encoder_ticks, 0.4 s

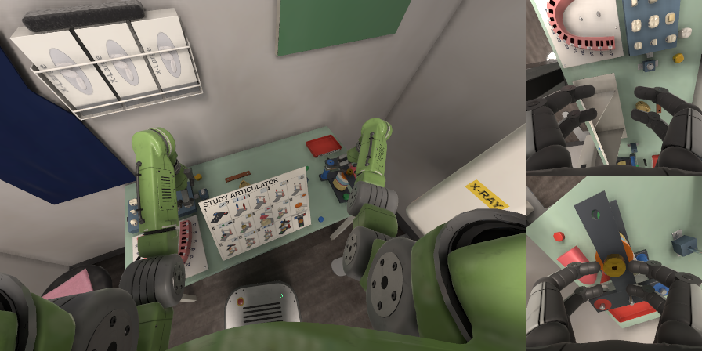R joints 29 28 30 36 37 -110 -70, 578 -467 946, 6 -1 -100, 24 97 0, 34, tips 18 -25 131, 18 25 130, -18 24 130, -18 -24 130. L joints 3 -28 91 51 117 151 -64, 463 219 1066, 0 0 -100, 100 4 0, 49, tips 18 32 130, 18 -32 131, -18 -32 130, -18 32 131. Torso joints 833. Base. Head -7 56. Camera 105 -10 1668, 56 -7 -83, -12 -99 0
2378,2371,2384,2462,2468,792,1257,34,18,-25,131,18,25,130,-18,24,130,-18,-24,130,2085,1733,3080,2631,3378,3770,1322,49,18,32,130,18,-32,131,-18,-32,130,-18,32,131,833,0,0,2048,1970,2681

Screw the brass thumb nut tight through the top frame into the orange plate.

2378,2376,2349,2504,2528,738,692,34,18,-25,131,18,25,130,-18,24,131,-18,-24,130,2084,1733,3079,2631,3378,3770,1322,49,18,32,130,18,-32,131,-18,-32,130,-18,32,130,833,0,0,2048,1970,2681
